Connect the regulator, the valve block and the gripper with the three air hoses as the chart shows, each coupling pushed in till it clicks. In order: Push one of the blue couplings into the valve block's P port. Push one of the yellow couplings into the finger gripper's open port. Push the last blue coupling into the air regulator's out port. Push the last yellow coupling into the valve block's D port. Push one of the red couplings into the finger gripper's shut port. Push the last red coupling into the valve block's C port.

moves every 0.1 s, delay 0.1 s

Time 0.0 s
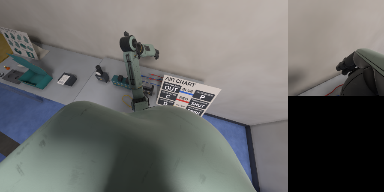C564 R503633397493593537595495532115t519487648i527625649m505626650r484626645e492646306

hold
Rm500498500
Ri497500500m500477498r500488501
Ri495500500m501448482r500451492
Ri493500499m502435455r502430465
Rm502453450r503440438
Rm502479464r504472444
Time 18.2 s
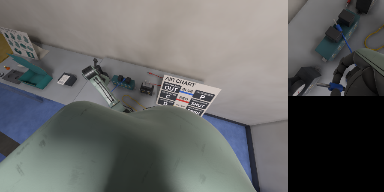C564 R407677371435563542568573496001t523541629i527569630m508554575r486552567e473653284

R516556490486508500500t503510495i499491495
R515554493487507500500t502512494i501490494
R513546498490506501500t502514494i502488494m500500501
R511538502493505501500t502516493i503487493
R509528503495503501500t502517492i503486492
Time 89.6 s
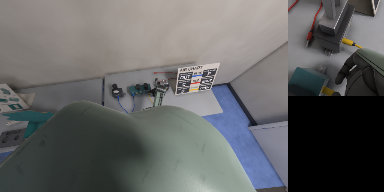C564 R517718368436572526576561520013t520533629i524577630m508553579r487550570e509665260

R499449521510485486500t502500500m500499508r500499507
R495457539509484487500m499500506r500500505
R495466551507483488500r500500503
R501475555506483488500m500500502r500500502
R507479556505484489500m500500501
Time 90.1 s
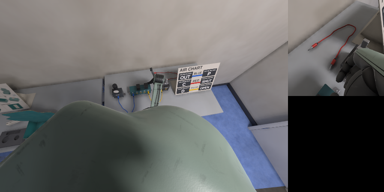C564 R517698388448583520578536552014t522533629i523580630m508552589r487548579e511662275

R512482556504485489500r500500501
R517483555504486488500
R521485554504486488500
R522486554504486487500
R522486553504487487500
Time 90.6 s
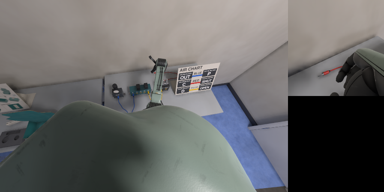C564 R527689419463592512565517574014t522533629i523580630m508552589r487548580e516648303

R522486550503487487500
R520488542503489488500
R516489535503491490500
R512492526503493492500
R509494518503495494500
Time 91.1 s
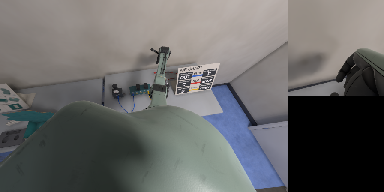C564 R537683440479597509550503587014t522533629i523580630m508552589r487548580e521631322

R505498509
R502499503501500499500
hold
hold
R500501499
R500504499e500504499
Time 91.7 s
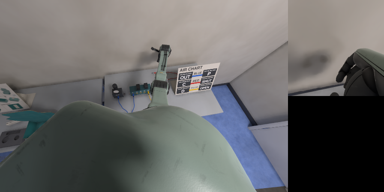C564 R538683443482598510548500588014t522533629i523580630m508552589r487548580e521628324

R500509500e500509500
R500514500e500515500
R500518500e500519500
R500523500e500521500
R500527500e500521500
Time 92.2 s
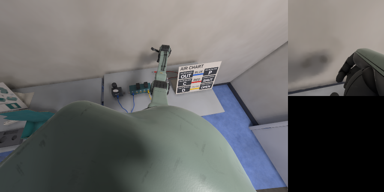C564 R538683443482598510548500588014t522533629i523580630m508552589r487548580e521629324

R500524500e500521500
R500521500e500521500
R500520500e500521500
R500521500e500521500
R500521500e500521500
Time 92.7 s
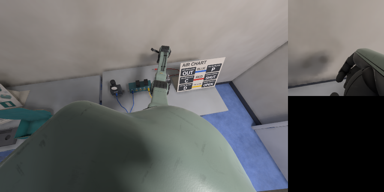C564 R538685443482598510548500588014t522533629i523580630m508552589r487548580e521629324

R500519500e500521499
R500519500e500521499
R500521500e500521500
R500521500e500522500
R500521500e500522500
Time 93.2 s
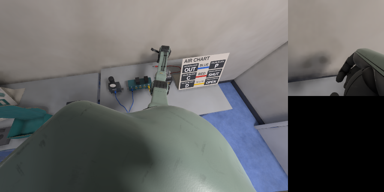C564 R538685443482598510548500588014t522533629i523580630m508552589r487548580e521630324

R500521500e500522499
R500521500e500522499
R500520500e500522500
R500517500e500522500
R500511500e500517500
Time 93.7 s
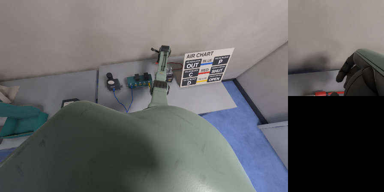C564 R538684443482598510548500588014t522533629i523580630m508552589r487548580e521630324

R500506500e500509499
Re500501500
hold
hold
hold
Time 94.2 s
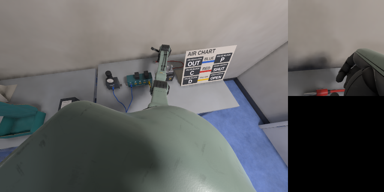C564 R538683443482598510548500588014t522533629i523580630m508552589r487548580e521628324

R500502500
R496509502
R493516505
R492521505
R493524504
